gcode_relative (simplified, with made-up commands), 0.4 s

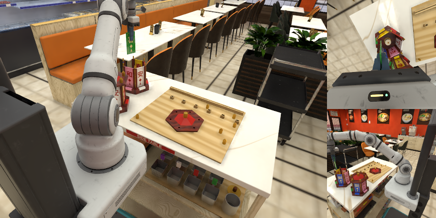R 676 328 1191, 1 -1 -100, -31 -95 0, 2. Base. Camera -255 -366 1528, 73 36 -58, 48 -88 6

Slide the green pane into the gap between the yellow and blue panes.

G91 G1 X-1.7 Y18.1 Z-11.1 A0.3 B-0.1 C-3.0 S0.0
